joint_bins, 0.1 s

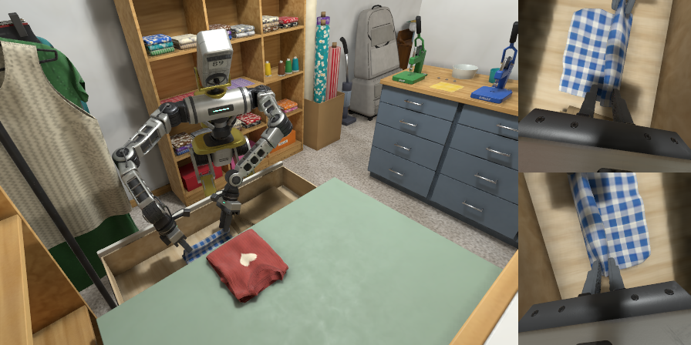R joints 72 48 -88 65 -77 64 -98, 540 -287 678, 8 35 -93, 94 30 19, 14. L joints 88 -3 -120 74 -103 34 15, 489 -131 677, 30 -39 -87, -94 -30 -19, 26. Torso joints 267. Base. Camera 1349 -228 1523, -78 24 -57, 34 94 -7

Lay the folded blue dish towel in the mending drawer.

128 128 128 127 128 129 128 49 128 129 128 129 128 127 128 75 128 128 128 128
